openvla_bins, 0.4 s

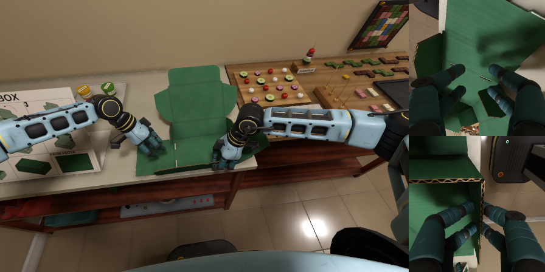R 52 95 616, -30 63 72, 15 77 -62, 0, tips 18 -9 129, 19 4 129, -19 7 130, -19 -6 130. L -172 39 636, 43 53 73, -46 -56 68, 32, tips 19 24 131, 19 -24 131, -19 -25 131, -19 25 131. Base. Head -7 55. Camera 603, 0 -58 -81

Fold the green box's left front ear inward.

128 128 128 128 128 128 0 128 128 128 128 128 128 128 128 128 128 128 128 102 180 114 162 124 132 73 128 128 128 128 128 128 128 128 128 128 128 128 128 128 128 128 128
